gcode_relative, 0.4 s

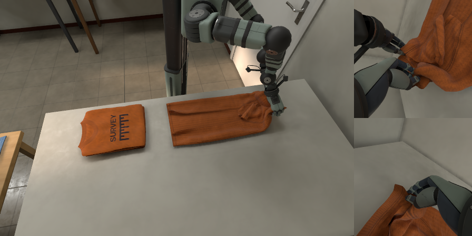R 535 -197 874, 31 20 -93, 52 -86 -1, 1, tips 14 34 103, 18 48 105, 3 47 105, -11 44 103. L 468 -81 873, 27 17 -95, -52 86 1, 0, tips 15 -37 102, 18 -50 106, 1 -47 105, -11 -43 102. Base. Camera 268 -911 1701, -21 50 -84, 93 37 -2

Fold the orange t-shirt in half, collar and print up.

T1 G91 G1 X-26.6 Y-16.0 Z32.6 A3.6 B-5.7 C-0.6 S0.0
T1 M100 (thumb) 0.2 1.1 -0.6
T2 G91 G1 X-26.3 Y-16.1 Z32.4 A3.7 B-5.3 C-0.2 S0.0
T2 M100 (index) -0.1 1.0 -0.3
